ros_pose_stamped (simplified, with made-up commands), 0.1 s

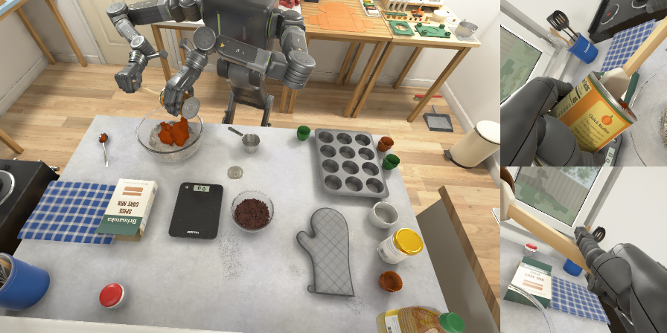R 518 -219 230, 59 24 -77, 79 2 61, 0, tips 66 97 76, 22 44 62, 6 45 54, -12 42 47, -28 38 46. L 534 -3 282, 25 7 -97, -88 44 -19, 59, tips 17 -10 124, 21 -85 125, 3 -82 126, -12 -83 121, -27 -86 109. Base. Camera 1067 416 865, -55 -17 -82, -35 94 4
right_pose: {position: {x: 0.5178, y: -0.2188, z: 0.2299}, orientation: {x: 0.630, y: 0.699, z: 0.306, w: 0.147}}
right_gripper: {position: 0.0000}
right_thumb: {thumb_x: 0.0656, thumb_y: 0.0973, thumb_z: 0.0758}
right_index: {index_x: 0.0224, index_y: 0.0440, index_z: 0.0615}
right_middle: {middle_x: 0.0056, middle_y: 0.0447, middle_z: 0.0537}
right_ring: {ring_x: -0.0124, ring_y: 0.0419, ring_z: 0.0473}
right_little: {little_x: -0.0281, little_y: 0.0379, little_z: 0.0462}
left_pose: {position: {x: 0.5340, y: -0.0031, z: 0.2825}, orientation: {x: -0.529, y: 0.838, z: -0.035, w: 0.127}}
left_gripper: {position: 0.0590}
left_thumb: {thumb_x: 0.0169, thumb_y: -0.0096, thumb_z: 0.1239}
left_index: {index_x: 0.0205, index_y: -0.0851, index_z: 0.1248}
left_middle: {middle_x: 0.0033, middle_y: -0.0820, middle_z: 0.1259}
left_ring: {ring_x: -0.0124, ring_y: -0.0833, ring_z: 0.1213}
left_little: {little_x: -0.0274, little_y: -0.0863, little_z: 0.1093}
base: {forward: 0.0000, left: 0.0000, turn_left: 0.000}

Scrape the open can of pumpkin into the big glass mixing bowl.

right_pose: {position: {x: 0.5044, y: -0.2180, z: 0.2188}, orientation: {x: 0.649, y: 0.720, z: 0.243, w: 0.032}}
right_thumb: {thumb_x: 0.0643, thumb_y: 0.0952, thumb_z: 0.0794}
right_index: {index_x: 0.0223, index_y: 0.0434, index_z: 0.0591}
right_middle: {middle_x: 0.0055, middle_y: 0.0467, middle_z: 0.0532}
right_ring: {ring_x: -0.0125, ring_y: 0.0432, ring_z: 0.0467}
right_little: {little_x: -0.0282, little_y: 0.0380, little_z: 0.0462}
left_pose: {position: {x: 0.5372, y: -0.0042, z: 0.2831}, orientation: {x: -0.518, y: 0.831, z: -0.108, w: 0.174}}
left_gripper: {position: 0.0441}
left_thumb: {thumb_x: 0.0185, thumb_y: -0.0498, thumb_z: 0.1148}
left_index: {index_x: 0.0200, index_y: -0.0609, index_z: 0.1224}
left_middle: {middle_x: 0.0038, middle_y: -0.0697, middle_z: 0.1234}
left_ring: {ring_x: -0.0128, ring_y: -0.0789, ring_z: 0.1217}
left_little: {little_x: -0.0279, little_y: -0.0844, little_z: 0.1100}
base: {forward: -0.0001, left: 0.0000, turn_left: 0.000}
